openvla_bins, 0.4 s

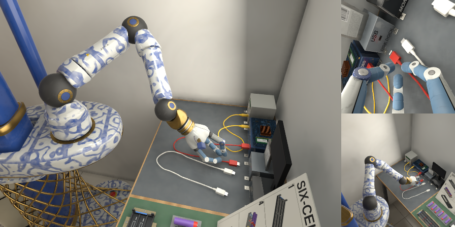R 173 145 803, 75 62 23, -60 50 62, 15, tips 0 -15 147, 14 8 147, -13 8 146. Base. Camera 651, -4 -79 -62

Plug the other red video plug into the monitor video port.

145 142 133 128 129 129 27 128 128 128 128 128 128 128 128 128 128 128 128
